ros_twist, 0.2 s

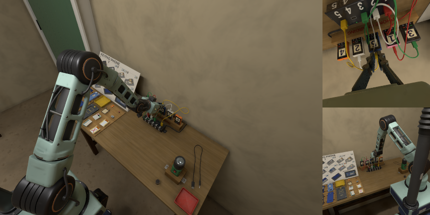R 692 80 141, 79 -3 -61, 3 100 -1, 11. Base. Camera 111 -299 867, 57 37 -73, 60 -79 7

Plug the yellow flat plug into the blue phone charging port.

twist: {linear: {x: 0.000, y: 0.007, z: 0.017}, angular: {x: 0.06, y: 0.06, z: -0.48}}
gripper: {position: 0.000}
cmd_vel: {linear: {x: 0.000, y: 0.000}, angular: {z: 0.00}}
